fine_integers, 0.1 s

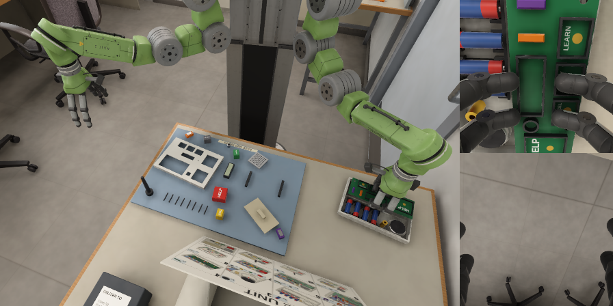R 335 -521 947, 0 0 -100, 99 11 0, 126, tips 18 -74 147, 18 74 147, -18 74 147, -18 -74 147. L 447 438 832, 0 0 -100, -95 30 0, 29, tips 19 23 130, 18 -22 130, -18 -22 130, -18 22 130. Base. Camera 908 64 1579, -59 -11 -80, -18 98 0
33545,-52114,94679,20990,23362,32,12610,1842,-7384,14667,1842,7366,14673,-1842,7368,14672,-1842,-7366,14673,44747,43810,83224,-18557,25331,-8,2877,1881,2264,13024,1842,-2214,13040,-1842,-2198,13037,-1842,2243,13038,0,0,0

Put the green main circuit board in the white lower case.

33541,-52122,94678,20993,23366,41,12610,1842,-7381,14668,1842,7362,14674,-1842,7362,14674,-1842,-7362,14674,44833,43801,83070,-18556,25333,0,1380,1873,1666,12721,1842,-1212,12542,-1842,-1195,12542,-1842,1143,12536,5,1,-1
